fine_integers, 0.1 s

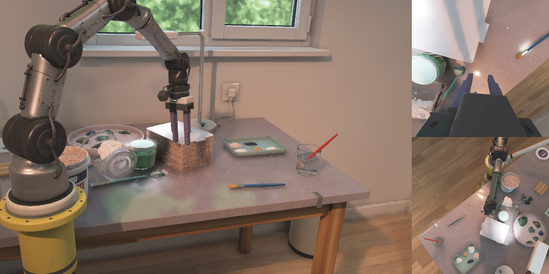R 471 -54 130, -2 -10 -99, -11 -99 10, 35. Camera -459 -617 541, 83 43 -34, 47 -88 4
47110,-5400,13042,30381,-1630,-242,3499

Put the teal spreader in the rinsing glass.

45833,-3093,12254,30814,-3582,-1295,3499
